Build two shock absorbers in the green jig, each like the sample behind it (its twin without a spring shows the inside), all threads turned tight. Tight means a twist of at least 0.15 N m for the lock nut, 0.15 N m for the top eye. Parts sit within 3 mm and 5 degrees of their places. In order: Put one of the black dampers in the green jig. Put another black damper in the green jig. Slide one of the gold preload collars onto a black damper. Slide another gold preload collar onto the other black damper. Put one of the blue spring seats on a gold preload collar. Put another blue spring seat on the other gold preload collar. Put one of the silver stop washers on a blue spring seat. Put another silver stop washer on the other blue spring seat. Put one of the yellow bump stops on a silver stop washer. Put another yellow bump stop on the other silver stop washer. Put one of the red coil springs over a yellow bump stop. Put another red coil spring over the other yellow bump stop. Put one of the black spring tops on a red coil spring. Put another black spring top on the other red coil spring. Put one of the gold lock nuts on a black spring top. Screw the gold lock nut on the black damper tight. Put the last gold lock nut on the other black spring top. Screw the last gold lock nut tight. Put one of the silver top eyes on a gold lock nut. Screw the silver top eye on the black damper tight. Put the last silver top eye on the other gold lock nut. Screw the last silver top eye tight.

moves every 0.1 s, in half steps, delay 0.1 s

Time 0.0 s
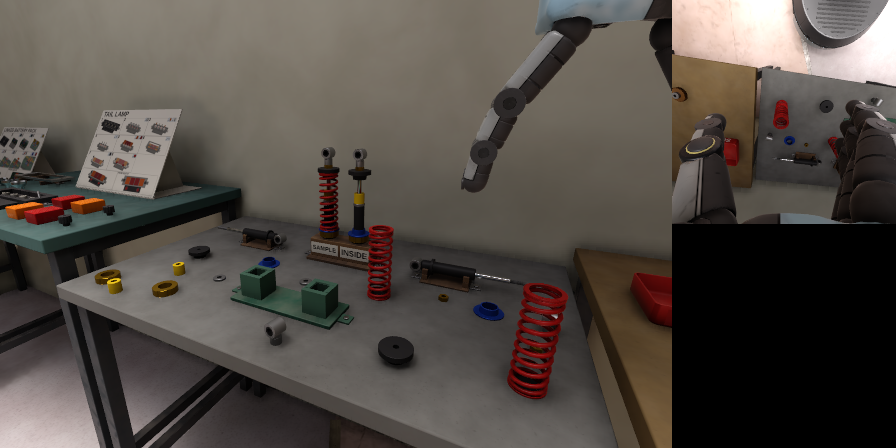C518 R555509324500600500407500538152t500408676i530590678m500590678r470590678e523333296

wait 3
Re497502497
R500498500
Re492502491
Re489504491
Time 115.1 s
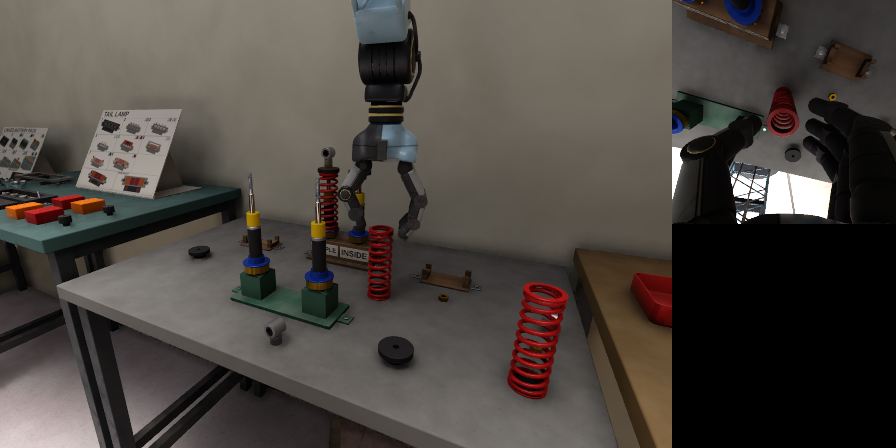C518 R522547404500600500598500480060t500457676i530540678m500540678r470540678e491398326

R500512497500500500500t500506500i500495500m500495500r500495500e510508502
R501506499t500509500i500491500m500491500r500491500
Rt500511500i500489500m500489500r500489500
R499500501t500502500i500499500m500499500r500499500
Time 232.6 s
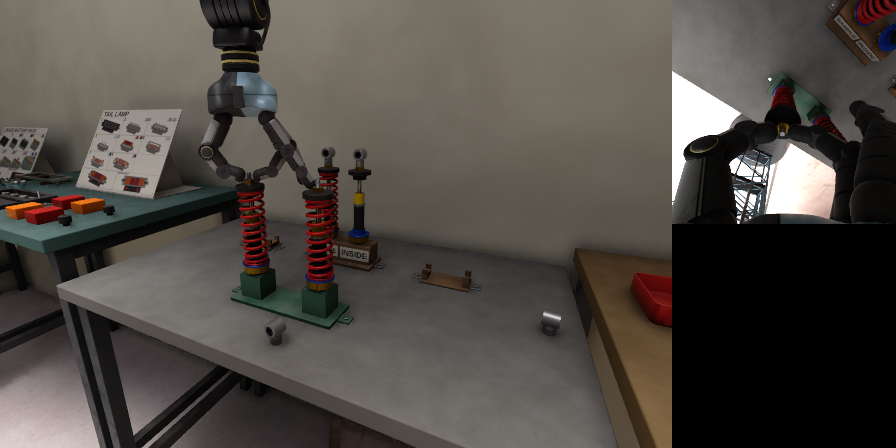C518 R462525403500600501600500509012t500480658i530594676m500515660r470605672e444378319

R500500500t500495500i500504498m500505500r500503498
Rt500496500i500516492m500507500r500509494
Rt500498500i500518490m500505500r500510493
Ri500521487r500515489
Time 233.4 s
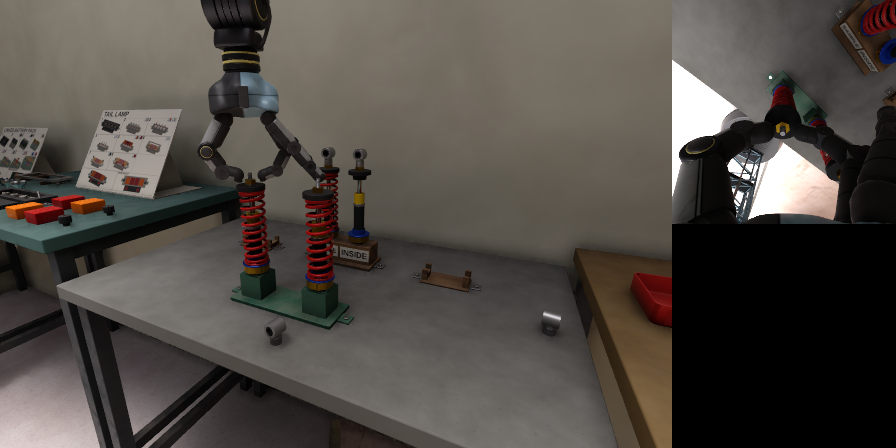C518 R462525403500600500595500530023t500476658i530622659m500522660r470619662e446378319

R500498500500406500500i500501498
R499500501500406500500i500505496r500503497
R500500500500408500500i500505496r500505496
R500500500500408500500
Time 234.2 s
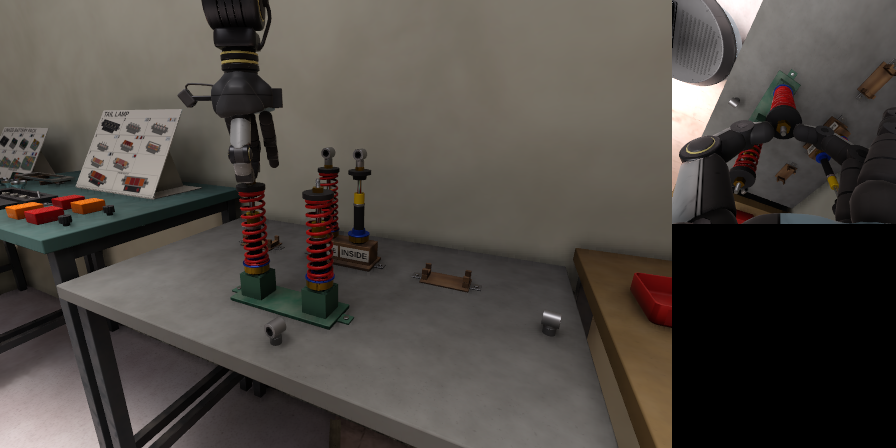C518 R462525404501600501485499599023t500476658i530625657m500522660r470625657e460379317

R499500499500408500500
R501498499500408500500
R500498500500406500500e545512493
R500500500500404500500
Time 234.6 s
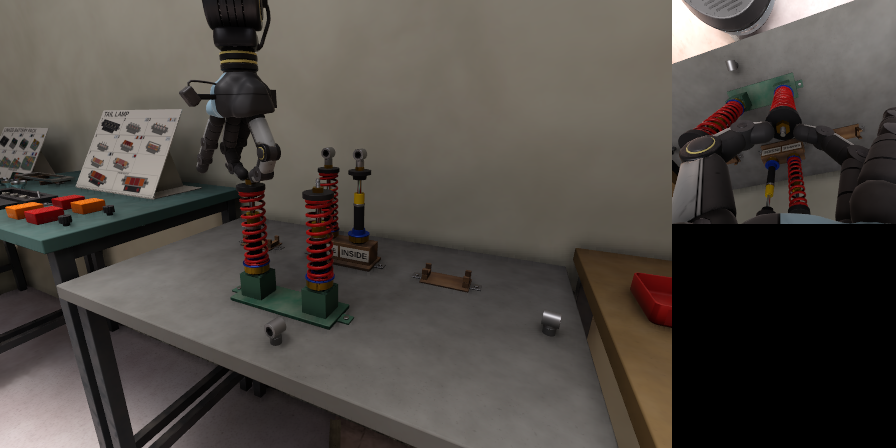C518 R461525403500600501425500566023t500476658i530625657m500522660r470625657e468381316

R500502497500404500500
R499500499500404500500
R500500500500402500500
R501500501499402499500
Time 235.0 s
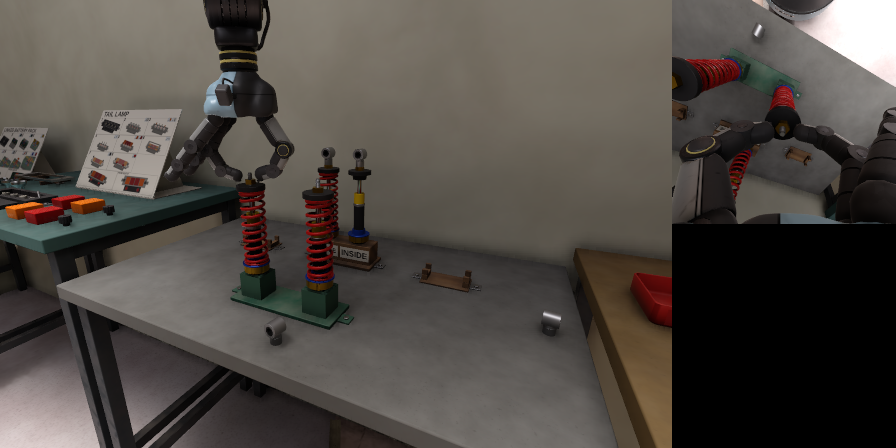C518 R461525403500600501400500499023t500476658i530625657m500522660r470625657e477383314

R501500499499404499500t500501500m500498500
R500500500500404500500t500505500m500495500
R501500499500402500500m500495500
R501500499500404500500m500494500
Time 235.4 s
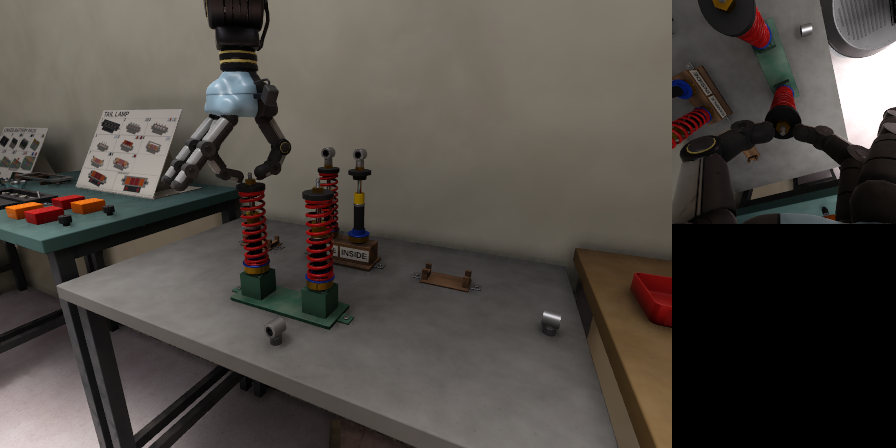C518 R461525403500600501427501432020t500477658i530625657m500520660r470625657e487387313

R500500500500408500500t500504500m500494500
R500500500500436500500m500494500e540522498
R500500500500472500500t500503500m500499500
R499500499500522500500t500500499i500499500m500497498
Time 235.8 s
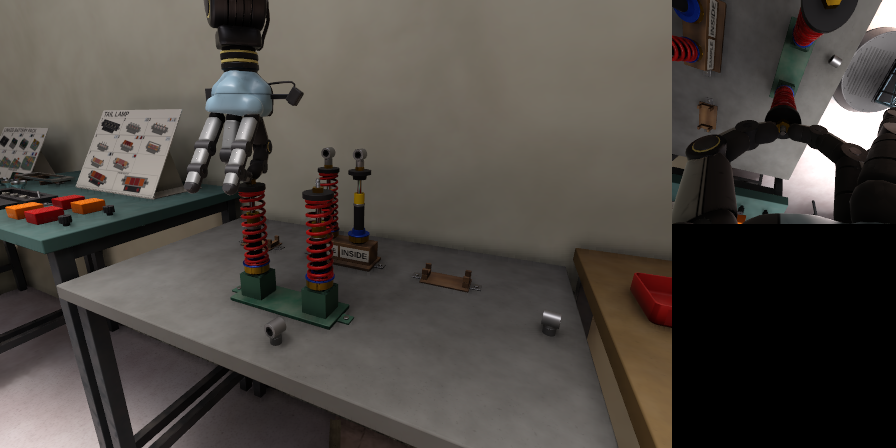C518 R462525403500600501482501402010t500481658i530625657m500514661r470625657e497393313

R497502497500568500500t500504497i500497503m500490494r500496503
R497500497500592500500t500508494i500493506m500484490r500493506
R497500500500596500500t500510494i500493506m500483490r500493506
R499500501500594500500t500512494i500491507m500482490r500492506
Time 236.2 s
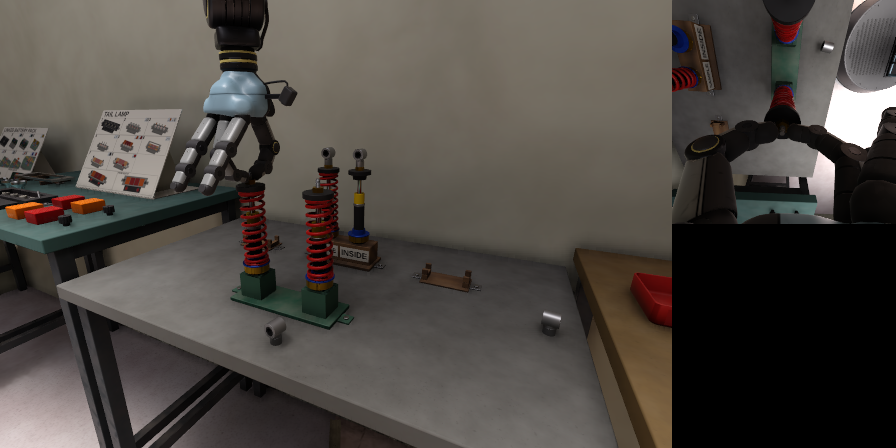C518 R461525403500600501446501416009t500481658i530623659m500513660r470621660e491389313

R499500501501594501500i500492506r500492506
R499500501501594501500r500492506
R500500503500594500500i500498501r500492505
R500502503499594501500r500492505
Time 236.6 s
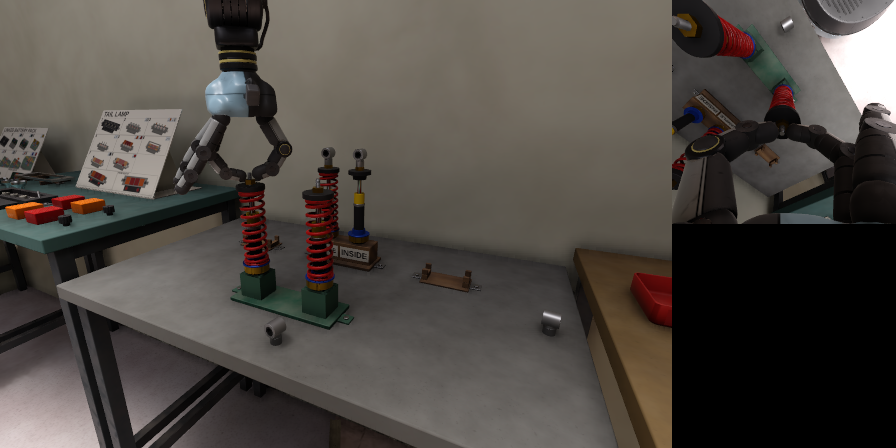C518 R461525403500600501404500472009t500481659i530609670m500513661r470612667e481384314

R501502501500594500500t500512493r500492505
R501502501500594500500i500503498r500492504
R499502501500594500500
R501502501500594500500
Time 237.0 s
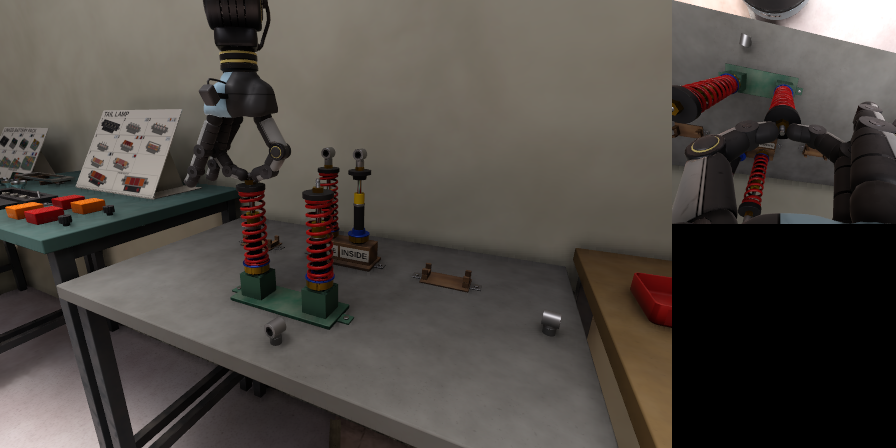C518 R461525404500600500409500542009t500481659i530603673m500513661r470603673e471382316

R503502500501594501500r500495502
R503502500501594501500
R500502500500594500500e470496503
R500502500500592500500
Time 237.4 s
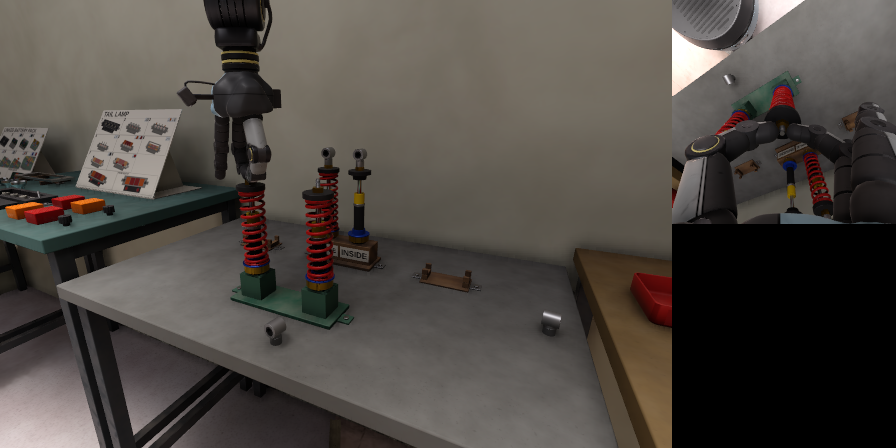C518 R462525404500600501459499591009t500481658i530605672m500513661r470596676e463380317

R503502500500592500500
R501502499500594500500
R501502499500594500500
R501502499500594500500
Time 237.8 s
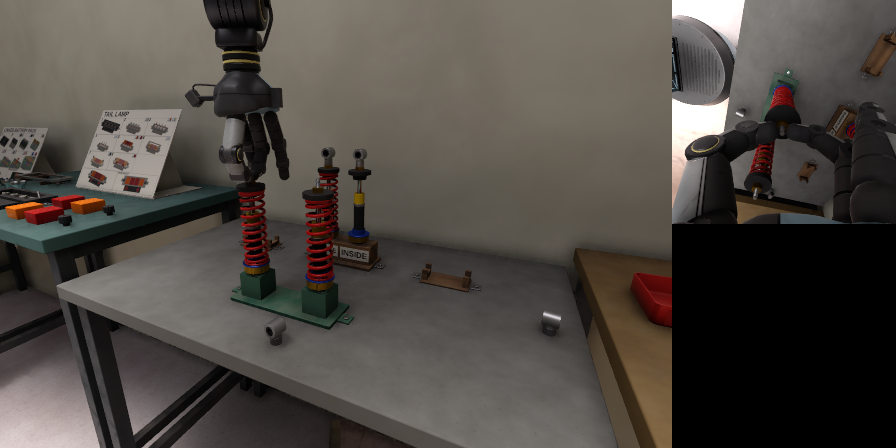C518 R462525404500600500528500596009t500481659i530605672m500513661r470595676e456379318

R503502497500594500500
R501502499501594499500t500511494m500484491
R500502497501594499500t500505497i500501499m500492496
R500502497500594500500t500499500i500501500m500499500
